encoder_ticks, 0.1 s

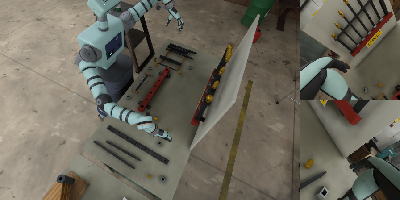R joints 63 46 -16 50 81 -83 7, 678 -385 127, 0 0 -100, 96 27 0, 81, tips 13 -11 103, 20 89 104, 5 90 105. L joints 114 84 -63 114 131 -112 94, 437 229 413, 0 0 -100, -100 0 0, 81, tips 13 10 103, 18 -89 104, 3 -90 105. Torso joints 262. Base. Camera 743 -710 1015, -23 49 -84, 88 48 4
2760,2569,1867,2619,2974,1106,2130,81,13,-11,103,20,89,104,5,90,105,3345,3007,1331,3343,3542,775,3117,81,13,10,103,18,-89,104,3,-90,105,262,0,0,2048

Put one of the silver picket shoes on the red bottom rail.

2759,2567,1867,2616,2972,1111,2125,81,13,-8,104,20,85,105,5,88,105,3345,3007,1331,3343,3542,775,3117,81,13,10,103,18,-89,104,3,-90,105,262,0,0,2048
